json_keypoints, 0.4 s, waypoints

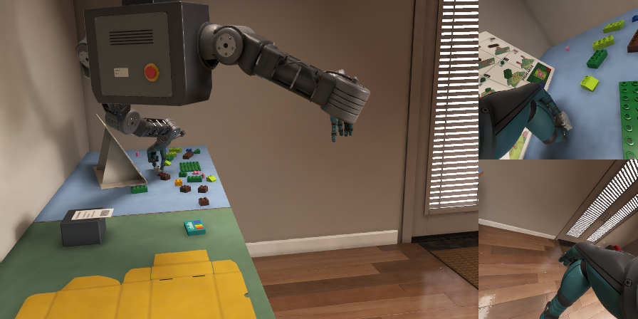R 506 -407 1021, 0 0 -100, 100 0 0, 96, tips 15 -12 123, 21 106 124, 4 106 125, -13 107 122. L 598 476 802, 0 2 -100, -16 -99 -2, 15, tips 16 -26 124, 16 -67 125, 6 -44 69, -10 -41 61. Base. Camera -1092 -846 1334, 86 45 -23, 46 -89 -3
{"right": {"points": [506.2, -406.5, 1140.8, 448.2, -406.6, 1020.8, 564.2, -406.5, 1020.8], "thumb": [14.9, -12.0, 123.1], "index": [21.1, 105.7, 124.2], "middle": [3.9, 106.3, 125.3], "ring": [-12.5, 106.7, 121.6]}, "left": {"points": [598.0, 474.3, 921.9, 595.6, 459.2, 801.6, 601.2, 493.3, 802.2], "thumb": [15.5, -26.1, 124.1], "index": [15.8, -67.4, 125.1], "middle": [6.2, -43.9, 69.0], "ring": [-10.0, -40.5, 61.1]}, "base": [0.0, 0.0, 0.000]}

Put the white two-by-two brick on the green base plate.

{"right": {"points": [506.2, -406.5, 1140.9, 448.2, -406.6, 1020.9, 564.2, -406.6, 1020.8]}, "left": {"points": [609.6, 437.6, 976.3, 606.3, 430.2, 856.1, 615.1, 448.7, 856.5], "thumb": [16.5, -40.0, 120.5], "index": [17.3, -54.9, 121.6], "middle": [6.2, -43.9, 64.6], "ring": [-10.0, -41.5, 56.7]}, "base": [0.1, 0.1, 0.000]}
